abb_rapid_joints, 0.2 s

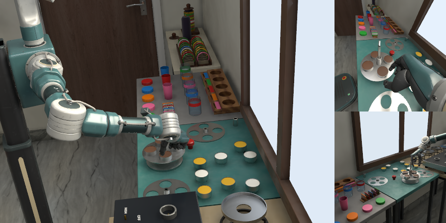R joints 71 90 -92 98 134 -52 -42, 406 -347 910, -25 35 -90, 82 57 0, 20, tips 15 23 124, 15 72 125, 6 44 74, -10 40 66, -21 39 59. Torso joints 703. Base. Camera 23 -1631 1745, 26 85 -46, 94 -34 -9
MoveAbsJ [71.4,90.3,-92.3,98.1,133.5,-52.1,-42.1], vmax, fine, tool0;
g_MoveTo 20.1;
Set_thumb [15.0,22.6,124.3];
Set_index [15.0,71.8,125.5];
Set_middle [6.2,43.8,74.1];
Set_ring [-9.9,40.1,65.9];
Set_little [-21.0,39.0,59.3];
Set_torso [702.9];
Set_base [0.0,0.0,0.0];

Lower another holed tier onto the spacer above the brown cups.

MoveAbsJ [70.6,86.5,-91.7,86.9,135.8,-66.6,-61.1], vmax, fine, tool0;
Set_thumb [14.9,22.7,124.3];
Set_index [14.6,70.6,125.4];
Set_middle [6.1,44.1,73.8];
Set_ring [-9.9,39.6,65.5];
Set_little [-21.0,39.0,58.8];
